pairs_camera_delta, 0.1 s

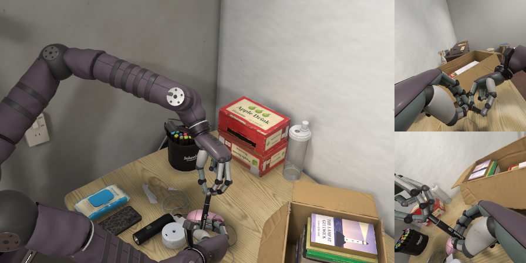R 17 249 1089, -23 -24 95, 96 11 26, 7, tips 15 31 140, 22 53 140, 6 53 140, -9 37 58, -23 36 52. L 30 156 1076, -10 97 21, -85 -20 49, 2, tips 14 -33 139, 23 -46 139, 6 -54 140, -9 -36 58, -23 -35 52. Camera 1016, 1 -81 -58

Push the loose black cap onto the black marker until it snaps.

R: position x=+1 y=-9 z=-1 rotation rx=+0.7 ry=+0.0 rz=-0.3 grip=-7 thumb thumb_x=+7 thumb_y=+30 thumb_z=-12 index index_x=-2 index_y=-16 index_z=-8 middle middle_x=+0 middle_y=-12 middle_z=-7 ring ring_x=+0 ring_y=+0 ring_z=+0 little little_x=+0 little_y=-1 little_z=+0 | L: position x=-4 y=+15 z=+3 rotation rx=-0.1 ry=+0.0 rz=+0.5 grip=-2 thumb thumb_x=+2 thumb_y=-22 thumb_z=-8 index index_x=-1 index_y=+5 index_z=-2 middle middle_x=-1 middle_y=+17 middle_z=-9 ring ring_x=+0 ring_y=+0 ring_z=+0 little little_x=+0 little_y=+1 little_z=+0
